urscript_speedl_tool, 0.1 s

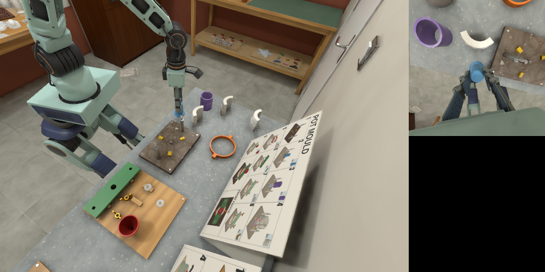R -75 554 595, 0 100 -1, 0 -1 -100, 34. Base. Camera 1482, 5 79 61, 100 -6 0

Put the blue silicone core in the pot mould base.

speedl(in_tool([-0.014, 0.091, -0.214, 0.02, -0.02, -0.04]), a=5)
rq_move(203)
set_base([0.000, 0.000, 0.00])
